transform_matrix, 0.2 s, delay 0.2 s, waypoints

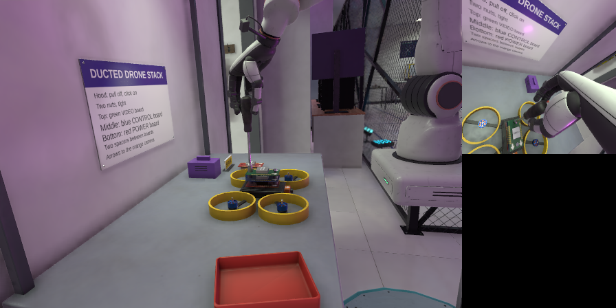R 572 70 1144, 1 2 -100, 79 -62 -1, 46, tips 21 33 177, 33 100 178, 9 100 178, -14 57 94, -30 56 84. Base. Camera 383 887 1215, 28 -93 -25, -96 -27 -8
matrix: 0.616 0.788 0.006 0.572 0.788 -0.616 0.016 0.070 0.016 -0.005 -1.000 1.144; gripper: 0.046; thumb: 0.021 0.033 0.177; index: 0.033 0.100 0.178; middle: 0.009 0.100 0.178; ring: -0.014 0.057 0.094; little: -0.030 0.056 0.084
base: 0.000 0.000 0.000

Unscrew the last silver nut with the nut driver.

matrix: 0.992 0.125 -0.001 0.572 0.125 -0.992 0.010 0.070 0.001 -0.010 -1.000 1.142; thumb: 0.022 0.032 0.177; ring: -0.014 0.057 0.093; little: -0.029 0.056 0.084
